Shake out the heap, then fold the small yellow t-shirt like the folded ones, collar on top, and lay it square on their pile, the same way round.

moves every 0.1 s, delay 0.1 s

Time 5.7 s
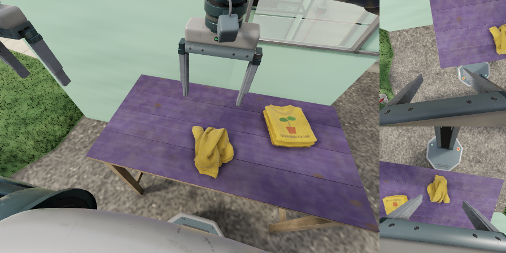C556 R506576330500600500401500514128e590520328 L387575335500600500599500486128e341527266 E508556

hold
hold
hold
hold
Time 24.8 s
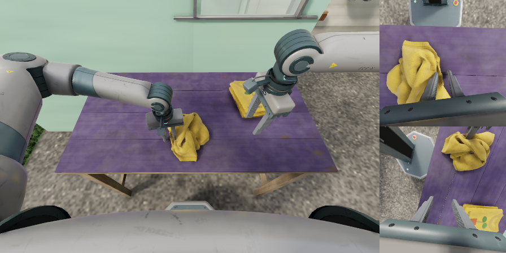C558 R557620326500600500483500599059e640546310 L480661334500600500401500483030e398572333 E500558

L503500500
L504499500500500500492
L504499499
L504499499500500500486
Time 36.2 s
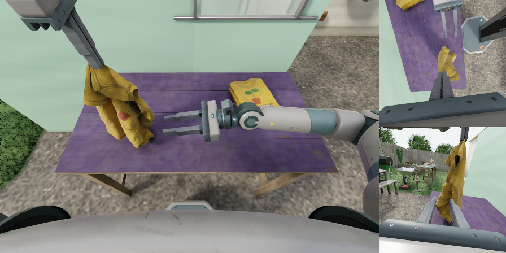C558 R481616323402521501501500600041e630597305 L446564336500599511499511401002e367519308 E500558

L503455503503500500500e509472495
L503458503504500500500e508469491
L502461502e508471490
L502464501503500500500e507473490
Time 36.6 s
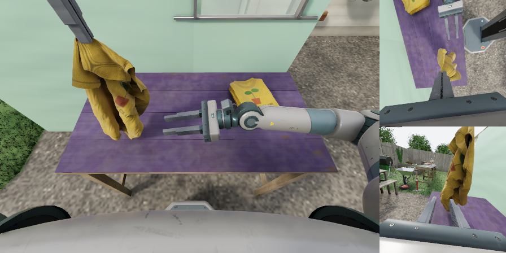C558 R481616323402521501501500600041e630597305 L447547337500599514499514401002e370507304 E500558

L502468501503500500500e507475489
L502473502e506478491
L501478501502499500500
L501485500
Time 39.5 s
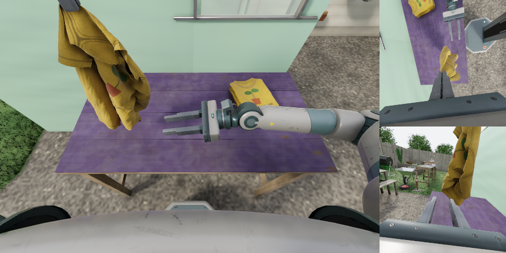C558 R481616323402521501501500600041e630597305 L448536338500598517500517402002e373498301 E500558

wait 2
R501496501501498500500
R502492505502495500500e500486510
R504488510502493500500e498494506
R505486512503491501500e496507500
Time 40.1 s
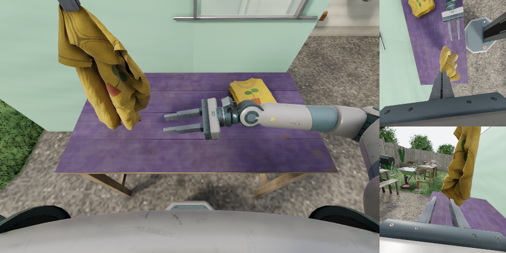C558 R482614324402521498498499600041e630594307 L448536338500598517500517402002e373498301 E500558

R506483514503489501500
R506481515504488502500
R506478517505487502500
R505478519505486502503
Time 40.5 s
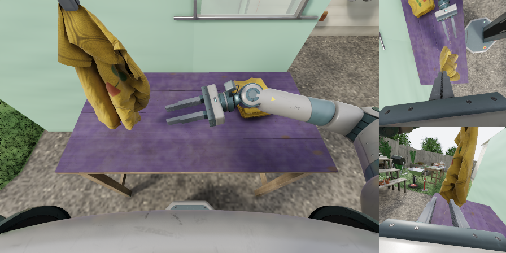C558 R484609330403520486485495599041e629596307 L448536338500598517500517402002e373498301 E500558

R505476520506485502500
R504476520506485502500
R503476520506485502500
R501476520505485502500
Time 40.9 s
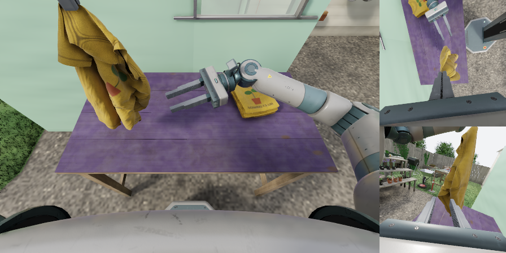C558 R486601337406520471468488594044e622597312 L448536338500598517500517402002e373498301 E500558

R500476519505485502500
R499476518505485502500
R498477516506486501500
R498479515505487501500
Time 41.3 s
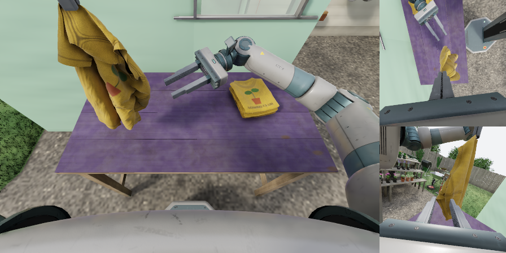C558 R486592345414520453450480584044e609593323 L448536338500598517500517402002e373498301 E500558

R497481513505488501500
R497484511504489501503
R497486509503491501500
R498488507503493501500
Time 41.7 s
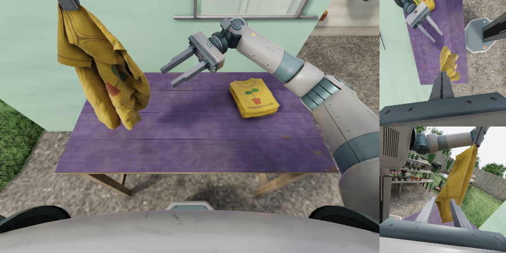C558 R485587349420521444440476577047e602589329 L448536338500598517500517402002e373498300 E500558

R499492504
R500495501501498500500
hold
R501499499
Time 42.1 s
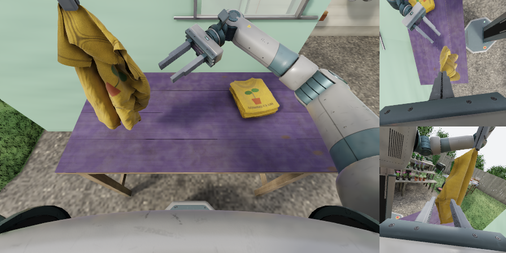C558 R484584350423522440436475573047e596586332 L448536338500598517500517402002e373498300 E500558

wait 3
R497499498501500500500
R493500496502499500500
R488500494503499500500
R485500492503498499500
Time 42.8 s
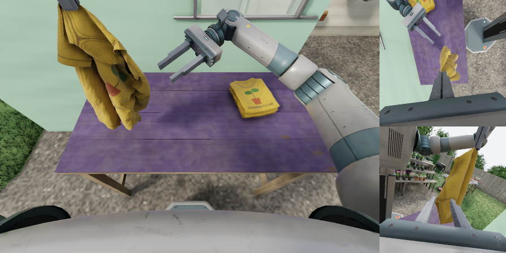C558 R483585350423523440436474572047e595586333 L448536338500598517500517402002e373498300 E500558

R483500490504498499500
R482501489504498499500e487494506
R481503487505498500500
R480504486505497500500
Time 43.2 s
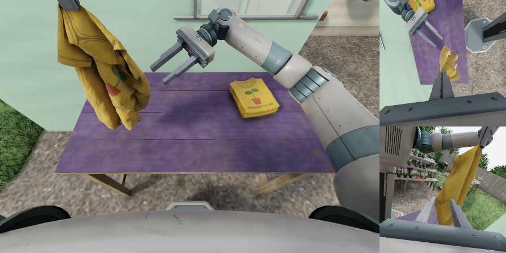C558 R478585348425526440434472570047e592585334 L448536338500598517500517402002e373498300 E500558

R480505485505497499500
R481505486504498499500
R483505486504498499500
R486505487504498500500
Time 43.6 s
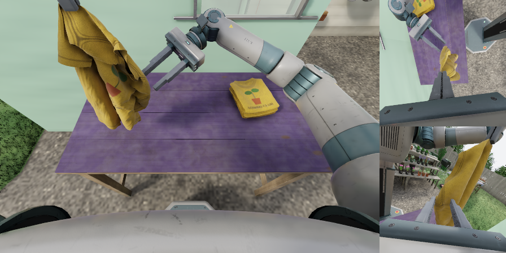C558 R470587343427530439432468566047e587584336 L448536338500598517500517402002e373498300 E500558

R489504488503498500500
R491504490503499500497
R494502493502499500509
hold
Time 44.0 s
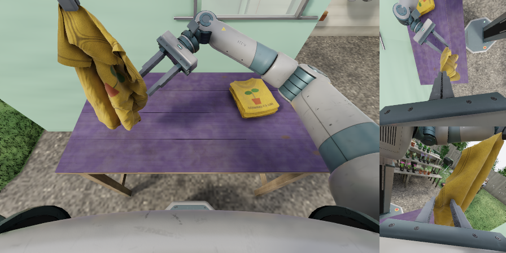C558 R465589339428533438430466563044e584585336 L448536338500598517500517402002e373498300 E500558

hold
hold
hold
hold
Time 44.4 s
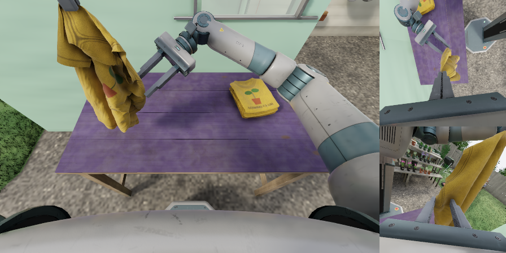C558 R465589339429533438430466563046e584585336 L448536338500598517500517402002e373498300 E500558

hold
hold
hold
hold
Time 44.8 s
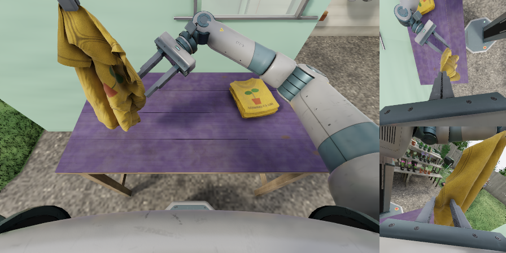C558 R465589339429533438430466563046e584584336 L448536338500598517500517402002e373498300 E500558

hold
hold
hold
hold
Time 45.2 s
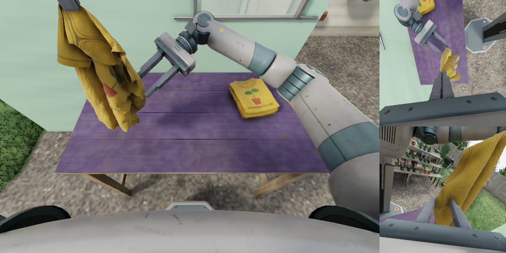C558 R465589339429533438430466563046e584584336 L448536338500598517500517402002e373498300 E500558

hold
R500500498500500500490
R499500496500500500490
R497501495500500500491
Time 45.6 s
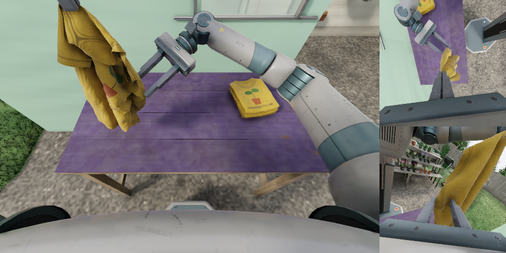C558 R465589339429533438430466563036e584585336 L448536338500598517500517402002e373498300 E500558

R497501495500500500490
R497501495500500500490
R498501496500500500490
R498500496500500500495
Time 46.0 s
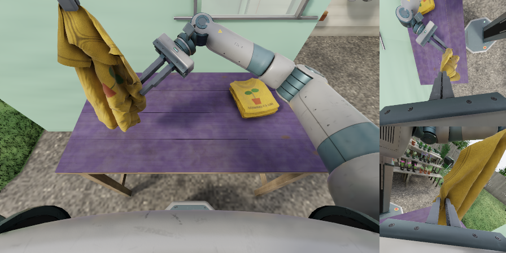C558 R463590337429533438430466563016e583585336 L448536338500598517500517402002e373498300 E500558

R499500497
hold
hold
R501499498500500500494
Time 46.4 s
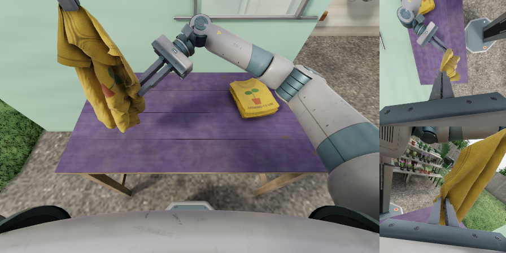C558 R463590337429533438430466563012e583585336 L448536338500598517500517402002e373498300 E500558

R500499498500500500494
R500499498500500500495
hold
hold
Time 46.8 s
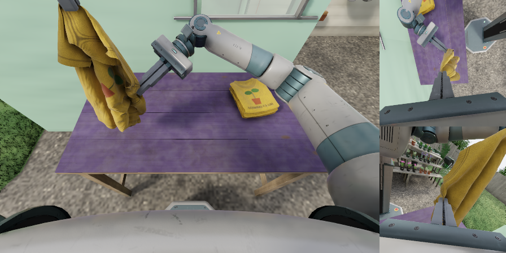C558 R462590337429533438430466563002e583585336 L448536338500598517500517402002e373498300 E500558

hold
hold
hold
hold
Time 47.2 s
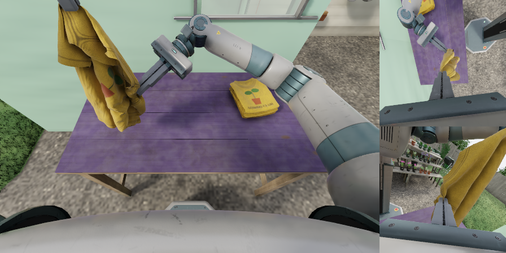C558 R462590337429533438430466563002e582585336 L448536338500598517500517402002e373498300 E500558

hold
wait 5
R502499498
hold
hold
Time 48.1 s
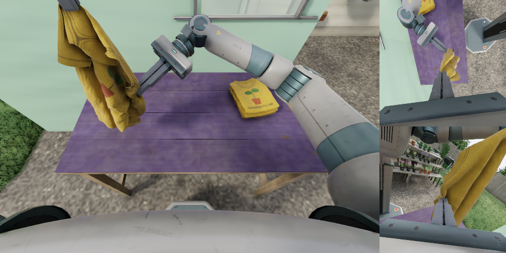C558 R463590336429533438430466563002e583585336 L448536338500598517500517402002e373498300 E500558

R501499499
hold
hold
R505497499501502499500
R511495499501503497500 L500499499
